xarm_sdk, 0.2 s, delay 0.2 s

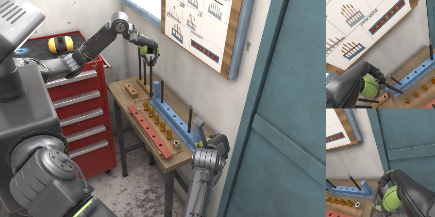R 522 -130 184, 8 76 -64, 99 -10 1, 46, tips 15 16 124, 24 77 125, 6 77 125, -10 40 66, -21 39 59. L 546 315 267, 7 0 -100, -99 10 -7, 3, tips 16 -37 124, 24 -55 125, 6 -56 125, -9 -40 59, -20 -38 54. Base. Camera 78 -614 818, 39 69 -61, 87 -49 1
right.set_servo_cartesian([521.9, -129.6, 184.4, 179.5, -50.2, 84.6])
right.set_gripper_position(403)
right.move_thumb(15.1, 16.4, 124.5)
right.move_index(23.7, 76.9, 125.5)
right.move_middle(6.0, 76.9, 125.4)
right.move_ring(-9.8, 40.1, 66.5)
right.move_little(-21.1, 39.4, 59.3)
left.set_servo_cartesian([546.1, 315.5, 267.3, -176.0, 0.3, -96.0])
left.set_gripper_position(29)
left.move_thumb(15.6, -36.7, 124.1)
left.move_index(24.2, -54.5, 125.3)
left.move_middle(6.3, -55.5, 125.3)
left.move_ring(-9.5, -39.8, 58.9)
left.move_little(-20.2, -38.0, 54.0)
base.move(0.0, 0.0, 0.0)

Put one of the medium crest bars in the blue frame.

right.set_servo_cartesian([522.0, -129.8, 184.5, 179.5, -50.3, 84.6])
right.set_gripper_position(406)
right.move_thumb(15.1, 16.3, 124.5)
right.move_index(23.9, 76.7, 125.5)
right.move_middle(6.1, 77.1, 125.4)
right.move_ring(-10.3, 40.2, 66.4)
right.move_little(-20.8, 39.4, 59.2)
left.set_servo_cartesian([545.5, 217.1, 266.9, -175.3, 0.2, -112.5])
left.set_gripper_position(0)
left.move_thumb(15.9, -43.5, 122.1)
left.move_index(23.3, -50.9, 124.5)
left.move_middle(5.8, -51.6, 123.5)
left.move_ring(-9.7, -40.0, 58.5)
left.move_little(-19.7, -38.5, 54.8)
base.move(0.0, 0.1, 0.0)
